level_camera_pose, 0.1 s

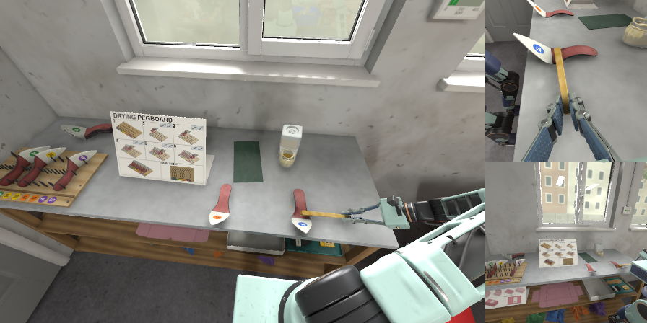R 412 729 351, -73 64 23, 9 -24 97, 13. Base. Head 6 49. Camera 762, 0 75 66, 100 0 0
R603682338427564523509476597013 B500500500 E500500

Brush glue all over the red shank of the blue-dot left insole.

R601683338427564523509476597009 E499500
